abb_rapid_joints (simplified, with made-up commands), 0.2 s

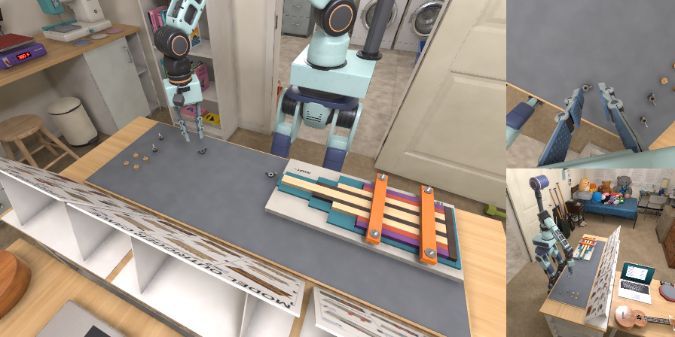R joints 56 45 25 99 -26 43 -64, 436 -313 118, 0 1 -100, 71 -70 -1, 30. Torso joints 427. Base. Camera 949 151 610, -64 -31 -71, -42 91 -1
MoveAbsJ [56.4,44.8,25.2,98.7,-25.8,42.7,-63.6], v10, fine, tool0;
g_MoveTo 29.7;
Set_torso [427.2];
Set_base [0.0,0.0,0.0];

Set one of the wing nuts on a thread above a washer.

MoveAbsJ [60.5,48.0,25.7,92.3,-26.8,46.1,-72.2], v300, fine, tool0;
Set_base [0.0,-0.3,0.0];
